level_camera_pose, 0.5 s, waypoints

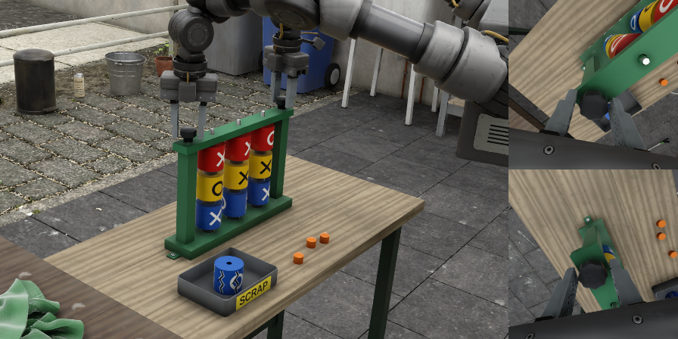R 100 504 1653, 0 100 0, 63 0 -78, 41. L -104 505 1393, 0 100 0, 100 0 -3, 41. Base. Camera 783, 2 38 92, 100 -6 0
R525626663500600500563500422041 L474626598500600500600500497041 B500500500

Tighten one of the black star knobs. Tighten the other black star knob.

R525626663500600500598500521041 L474626598500600500547500588041
